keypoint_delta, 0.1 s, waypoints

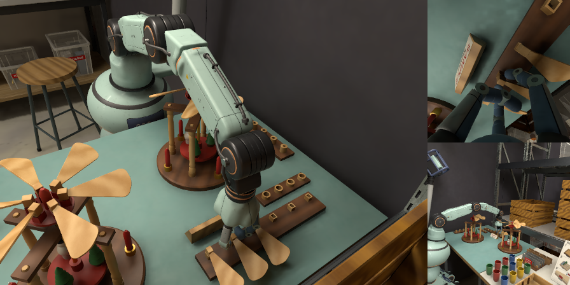R 65 589 408, -3 100 5, 55 5 -83, 31, tips 0 28 102, 18 11 147, -18 11 147. Base. Camera 1432, 2 62 78, 100 -4 0

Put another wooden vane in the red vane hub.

R500500500504500495496500505t500500499i492495500m508495500 B500500500
